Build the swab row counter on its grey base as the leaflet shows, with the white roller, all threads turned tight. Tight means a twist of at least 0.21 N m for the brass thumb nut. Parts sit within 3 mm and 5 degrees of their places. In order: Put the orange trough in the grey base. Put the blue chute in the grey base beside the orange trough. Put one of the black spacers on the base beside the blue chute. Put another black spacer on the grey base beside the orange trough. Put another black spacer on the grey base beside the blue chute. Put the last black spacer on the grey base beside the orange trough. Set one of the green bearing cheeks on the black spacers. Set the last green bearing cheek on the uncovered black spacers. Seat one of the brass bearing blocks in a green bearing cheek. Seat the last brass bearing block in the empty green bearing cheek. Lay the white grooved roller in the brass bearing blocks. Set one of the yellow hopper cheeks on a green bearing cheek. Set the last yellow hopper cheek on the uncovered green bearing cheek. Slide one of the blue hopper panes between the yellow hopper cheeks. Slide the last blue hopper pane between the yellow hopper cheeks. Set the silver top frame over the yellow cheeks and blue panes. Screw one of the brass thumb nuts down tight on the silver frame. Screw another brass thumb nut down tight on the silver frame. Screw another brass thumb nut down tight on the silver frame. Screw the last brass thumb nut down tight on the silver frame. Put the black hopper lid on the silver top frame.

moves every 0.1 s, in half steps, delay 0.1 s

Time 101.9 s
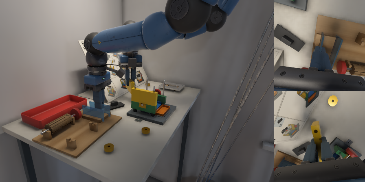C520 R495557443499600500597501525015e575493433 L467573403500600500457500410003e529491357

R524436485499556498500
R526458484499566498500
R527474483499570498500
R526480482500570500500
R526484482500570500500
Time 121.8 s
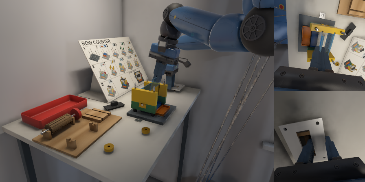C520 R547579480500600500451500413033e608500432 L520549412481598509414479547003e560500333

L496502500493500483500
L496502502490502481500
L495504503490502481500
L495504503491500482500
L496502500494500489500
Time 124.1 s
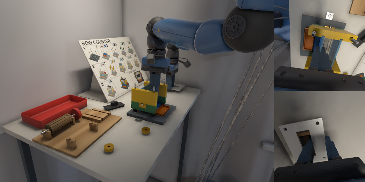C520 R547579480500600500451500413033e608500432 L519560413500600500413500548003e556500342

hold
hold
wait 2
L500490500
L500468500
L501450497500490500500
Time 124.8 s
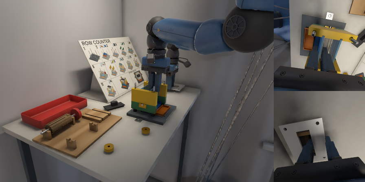C520 R547579480500600500451500413033e608500432 L519557413500600500413500548013e556500342

L497438490500468500500
L495442482500448500530
L495460478500434500500
L494480476499428498500
L494492476499428498500
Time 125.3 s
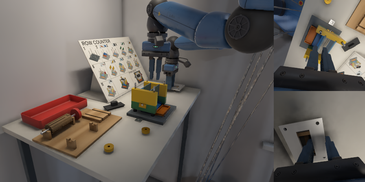C520 R547579480500600500451500413033e608500432 L518544408500600500400500500031e557500340

L495496478498428501500
L494498476498428501500
L492500477500428500500
L494504476500428500500
L494504476500428500500
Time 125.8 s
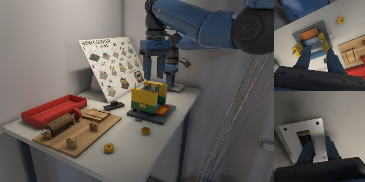C520 R547579480500600500451500413033e608500432 L516544401500600500423500436043e559500336

L494504476500428500500
R500492500 L495506478500430500500
R500470500 L495506478500428500500
R496444493500496500500 L494504476500428500500
R491422475500484500500 L494506476500428500500
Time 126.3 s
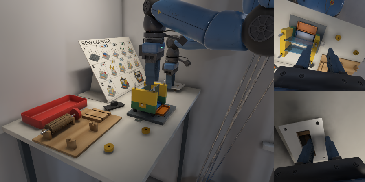C520 R547572479500600500452500412033e609500431 L514546395500600500483500401043e562500332

R485416454500470500500 L494506476500428500500
R474432430500454500500 L494504476500428500500
R467452411500442500500 L494504476498428501500
R463462404500436500500 L494506476498428501500
R464466401499434498500 L494506476500428500500
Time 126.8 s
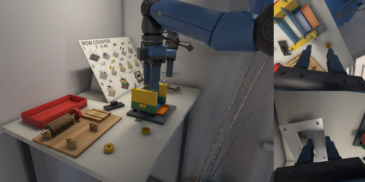C520 R541556462500600501489501401033e613500428 L513547389500600500544499410043e564500329

R463466400497434499500 L494506476500428500500
R463466400498434501500 L495506478501430502500
R464466401498434501500 L495508478501430502500
R461464401498434501500 L494510476500428500500
R461464401500434500500 L494514476500428500500
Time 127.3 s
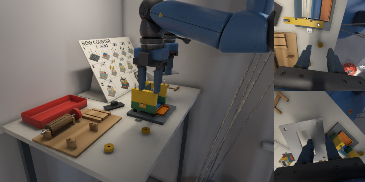C520 R531547435500600500550500413033e609500429 L511549383500600500591500459043e568499326

R462472402500436500500 L494518476500428500500
R465486408498440501500 L494524476500428500500
R472504425498450501500 L495538478498432501500
R485526458500472500500 L497558481498444501500
R495534487 L498566488500460500500
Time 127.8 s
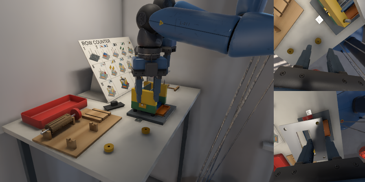C520 R522545411500600501587500451033e599499427 L509560376500600500596500529043e571499325

R499520498498498501500 L499558494500480500500
L500540500
L500518500
hold
hold
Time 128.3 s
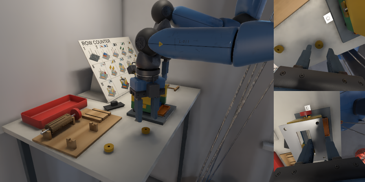C520 R522548411500600500588500452033e600499427 L509569375500600500593500538043e571499325

hold
R500500500
hold
R500504500
R503512501
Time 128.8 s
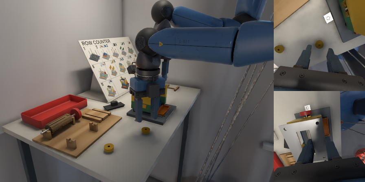C520 R522548411500600500588500452033e600499427 L509569375500600500593500538043e571499325

R503516501
R500516500
R500516500
R500516500
R500516500
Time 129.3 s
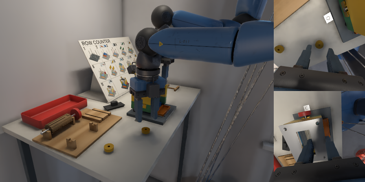C520 R522553411500600500588500452033e600499427 L509569375500600500593500538043e571499325

R500514500
R500508500
hold
hold
R500502500500500500510 L500514500
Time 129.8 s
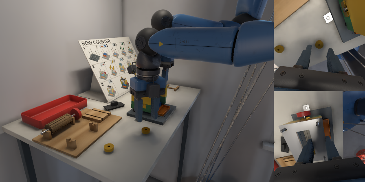C520 R522555411500600500588500452033e600499427 L509569375500600500593500538043e571499325

R500502500500500500508 L500530500500498500500
L498540501
R500498500 L498544501
R500480500 L500536500
R498458505500498500510 L500522500501500502472
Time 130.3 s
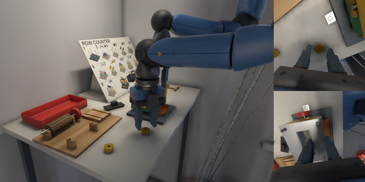C520 R522554411500600500588500452033e600499427 L509578375501600499592500538043e569499327

R489450531500486500500
R480456560500472500500 L502502499
R473484582500462500500
R467514592502454499500
R465528597502452499500
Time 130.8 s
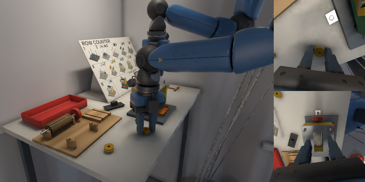C520 R516547428500600499598499479043e595499429 L509580375500600500592500538026e569499327

R465530597501454502500
R465530597501454502500
R465528597503452501500
R465528597503452501500
R465532593501454502500
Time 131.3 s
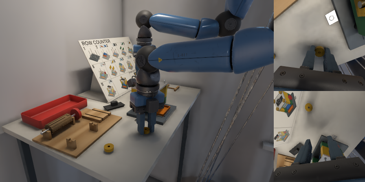C520 R507554452500600500598500520043e584496436 L509580375500600500592500538026e569499327

R472544580501460502500
R478554561503470501500
R486554534503484501500
R497544511501494502500
R500524500
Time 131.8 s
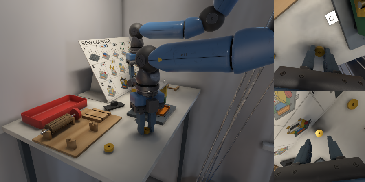C520 R502567469500600500589500546043e575491442 L509580375500600500592500538026e569499327

hold
hold
R502502499
R500502500 L500496500
L500478500
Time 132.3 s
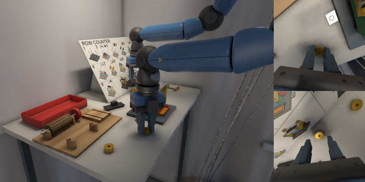C520 R502569469500600500589500546043e575491442 L509580375500600500592500538026e569499327

L501458502
L503434510
L508416520499502498500
L515414537499506498500
L517420554500508500500
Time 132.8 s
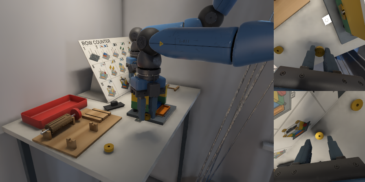C520 R502569469500600500589500546043e575491442 L510564378500600500593500537025e569499325

L520426564500510500500
L523432569499510498500
L522442568499508498500
L519456558502508499500
L513486538502506499500
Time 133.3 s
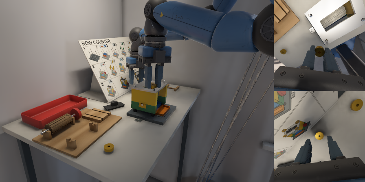C520 R501569469500600500589500546043e575491442 L516545397499600500596501528025e561500332

L507512517
L503516505
hold
hold
hold
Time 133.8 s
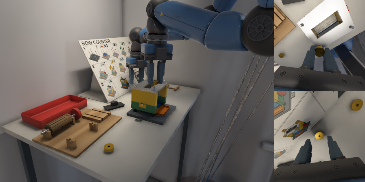C520 R501569469500600500589500546043e575491442 L517547399500600500596500527025e561500333

L499500498
L499502498
L499506498
L500508500
L500510500
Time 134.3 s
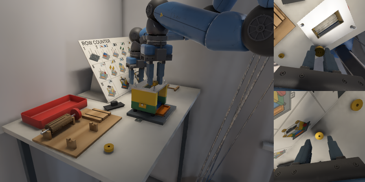C520 R501569469500600500589500546043e575491442 L517548399500600500596500527025e561500333

L500510500
L502510499
L502510499
L500510500
L500508500
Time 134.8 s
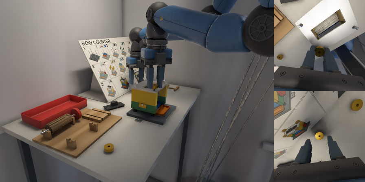C520 R501569469500600500589500546043e575491442 L517551399499600500596501527025e561500332

L500506500
hold
L500500500
hold
hold
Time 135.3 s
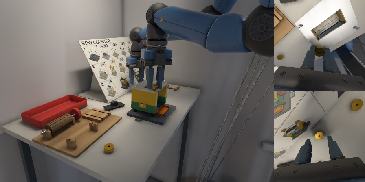C520 R501569469500600500589501546043e575491442 L517551399500600500596500527025e561500332

hold
hold
hold
L500500500500550500500
L500500500500598500500
